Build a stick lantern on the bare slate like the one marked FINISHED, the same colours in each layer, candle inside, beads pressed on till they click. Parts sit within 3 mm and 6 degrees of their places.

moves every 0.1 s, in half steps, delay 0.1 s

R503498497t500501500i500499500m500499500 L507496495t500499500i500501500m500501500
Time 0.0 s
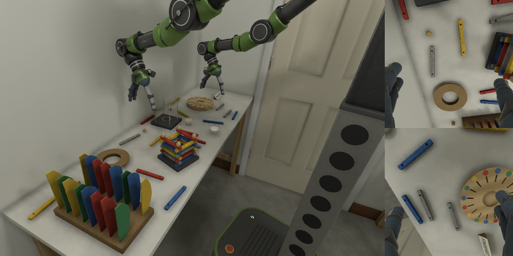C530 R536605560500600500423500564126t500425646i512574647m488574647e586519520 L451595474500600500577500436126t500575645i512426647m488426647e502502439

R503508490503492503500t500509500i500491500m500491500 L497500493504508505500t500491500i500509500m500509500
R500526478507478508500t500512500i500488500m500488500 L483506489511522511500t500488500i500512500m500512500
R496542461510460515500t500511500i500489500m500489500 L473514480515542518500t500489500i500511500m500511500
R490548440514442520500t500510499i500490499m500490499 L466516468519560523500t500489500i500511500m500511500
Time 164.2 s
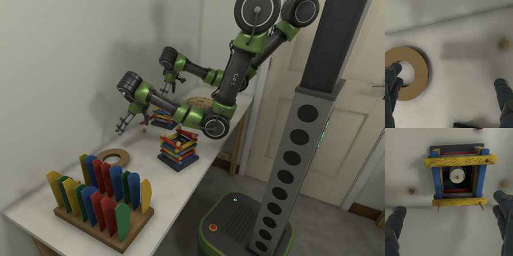C530 R479603530481598510466503406125t500429647i512570648m488571648e568579509 L443619464465593512571519568126t500575645i512426646m488426647e532590427

R657456519515480505500 L522504571475588549500
R658464523513484502500 L522498564472588548500
R658474523512486498500t500498499i500502499m500501499 L519492559470588547500
R656484522510490499500t500501500i500500499m500499500 L513488555465590544500
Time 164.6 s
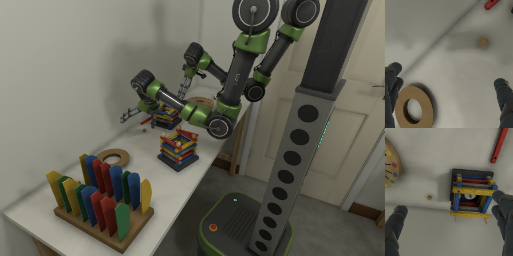C530 R500597532476596515475509403123t500430647i512570648m488570648e585586510 L446620474450584519585543530126t500575645i512426646m488426647e536591428

R646494519508490499500t500501500i500499500 L510488554461590541500
R626504515t500499499i500500499m500500499 L506488553458588538500
R595516511504496499500t500501500i500499500m500499500 L503490552455588535500
R564520507t500498499i500501499m500501499 L501490551451588530500
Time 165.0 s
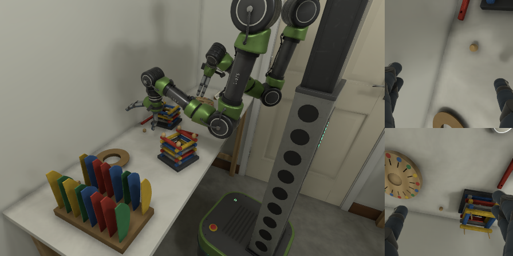C530 R523595535475595518481513403123t500430647i512569647m488570647e606591510 L447618483443577530574563478126t500575645i512426646m488426647e537591429

Rt500499499 L501490551448588527500
R515508501 L499490553446588521500
Ri500501500 L501490557442586516500
L500488561440586510500
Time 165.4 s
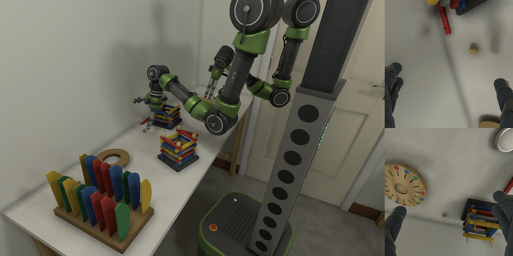C530 R531598536476595518482514403125t500429646i512570646m488570646e615591511 L447617491447577536542560432126t500575645i512426646m488426647e534590434

L500488568437584503500
L499486577437584496500
L499486587437582488500
L497488601438578479500
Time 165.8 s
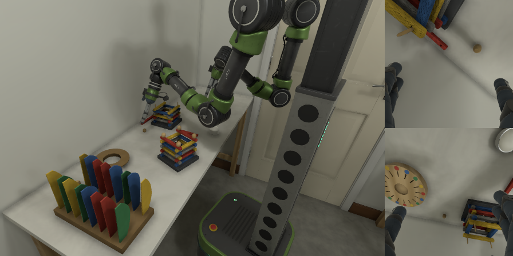C530 R531598536476595518482514403125t500428645i512571646m488570646e615591511 L447616502460587530501533406126t500575645i512426646m488426647e527587444

L495492614441570472500
L496496611453556474500
L499506596471536483500
L502510567486520490500
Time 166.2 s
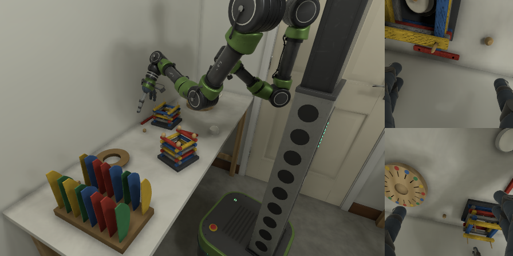C530 R531598537476595518482514403125t500428645i512571646m488570646e615591511 L446615518481597512465504406126t500575645i512426646m488426647e516577462

L504508537
hold
hold
hold
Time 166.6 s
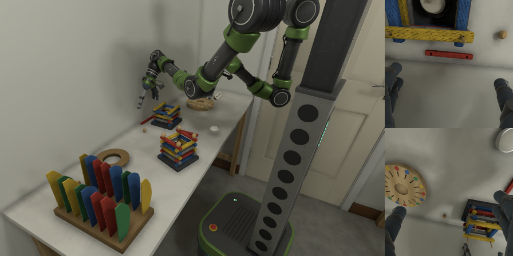C530 R531598537476595518482514403125t500428645i512571646m488570646e615591511 L446616527486599507457500410126t500575645i512426646m488426647e513571470

R502500499
hold
L500510500
L497528499501500502500
L496554499
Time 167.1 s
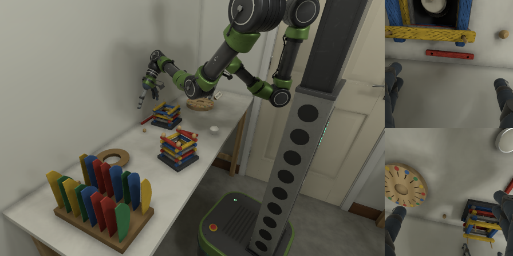C530 R531598537476595518482514403125t500428645i512571646m488570646e615591511 L446617527486599507457500410126t500575645i512426646m488426647e513571470

L496578499
L497592499
L500596500
L502588499
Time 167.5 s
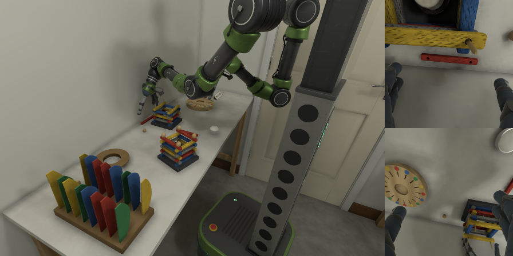C530 R531598537476595518482514403125t500428645i512571646m488570646e616591511 L445628527486599507457500410126t500575645i512426646m488426647e513571470

L502572499
L501550497t500491500i500509500m500509500
L501528497t500493502i500502501m500502501
Lt500497501i500502501m500502501
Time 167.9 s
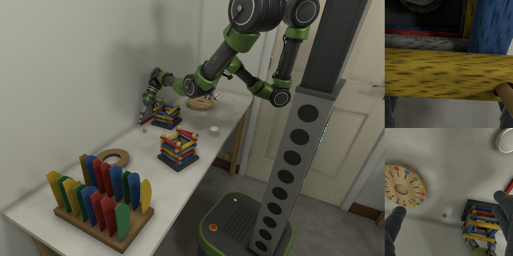C530 R531598537476595518482514403125t500428645i512571646m488570646e615591511 L445640527485599507457500410126t500573646i512428647m488428647e512570471

Lt500497499i500504499m500504499
L502500499t500498499i500503499m500503499
Lt500498499i500503499m500503499
Lt500499501i500500501m500500501
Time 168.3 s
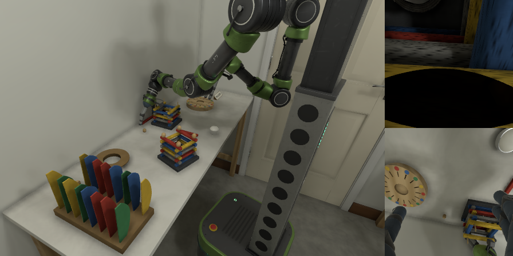C530 R531598537476595518482514403125t500428645i512571646m488570646e616591511 L445642527485599507457500410118t500568646i512433647m488433647e512570471

Lt500498501i500502501m500502501
L502484499t500496501i500504501m500504501
L501462497
L501432497
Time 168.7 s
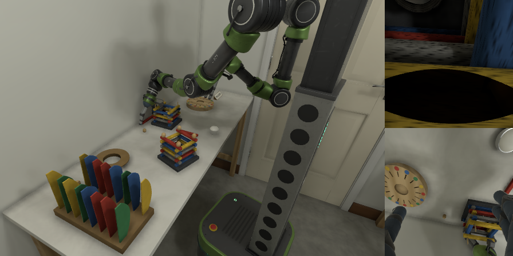C530 R531598537476595518482514403125t500428645i512571646m488570646e615591511 L445641527485599507457500410117t500568646i512433647m488433647e512570471

L501400497t500496501
L503380497498514501500m500502501
L505368496495540498500
L511372494494566496500
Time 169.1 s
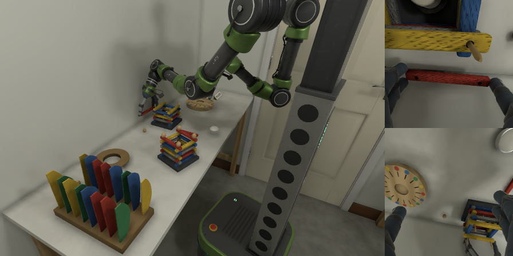C530 R531598537476595518482514403125t500428645i512571646m488570646e615591511 L445626527485599508454500411117t500568646i512433647m488433647e513572470

L520384491494582496500
L535406492495590498500
L551430501497594497500
L566452513497596499500
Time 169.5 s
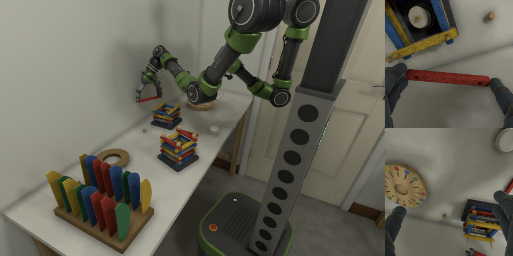C530 R531598537476595518482514403125t500428645i512571646m488570646e615591511 L449608527492599510421500439117t500568646i512433647m488433647e516575466

L574466523499596498500
L578478530502596499500
L581484533504594499500
L587496535506592500500
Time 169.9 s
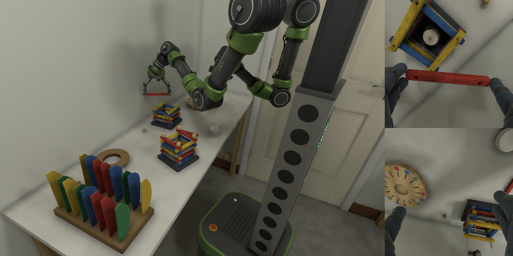C530 R531598537476595518482514403125t500428645i512571646m488570646e615591511 L460603531499599512401501488117t500568646i512433647m488433647e522580460

L590508532506586500500
L582522529507570502500
L566534519506548500500
L546534511504528501500
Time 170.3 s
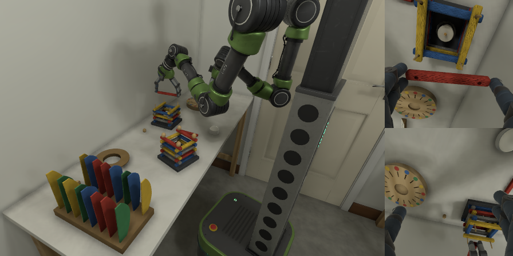C530 R531598537476595518482514403125t500428645i512571646m488570646e615591511 L474605536505599514405500532117t500568646i512433647m488433647e528584455

L525524506
hold
hold
hold
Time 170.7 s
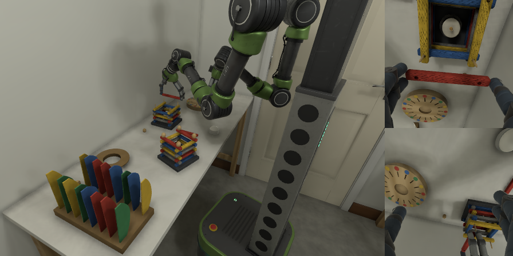C530 R531598537476595518482514403125t500428645i512571646m488570646e615591511 L478609537506599515408499540117t500568646i512433647m488433647e531585452

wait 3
L501498497
hold
hold
L499500490
L496502482
L495504479
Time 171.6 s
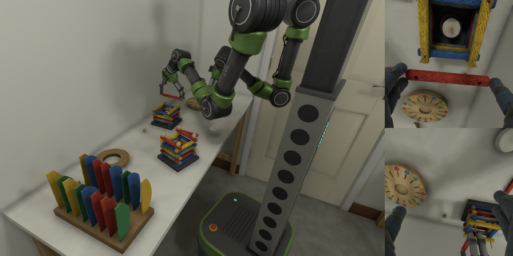C530 R531598537476595518482514403125t500428645i512571646m488570646e615591511 L478609537506599515408500540117t500568646i512433647m488433647e531585452

L495506479500498500500
L497508486
L499510492
L501514497
